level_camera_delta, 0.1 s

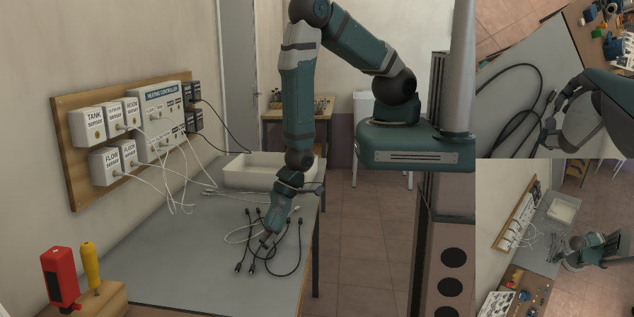R 52 501 910, -29 87 40, -38 28 -88, 13, tips 17 27 106, 17 67 108, 6 44 74. Base. Camera 566, -2 28 96, 100 5 0

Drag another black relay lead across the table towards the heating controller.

R510531455480512505501t500500500i500499500m500500500 B500500500
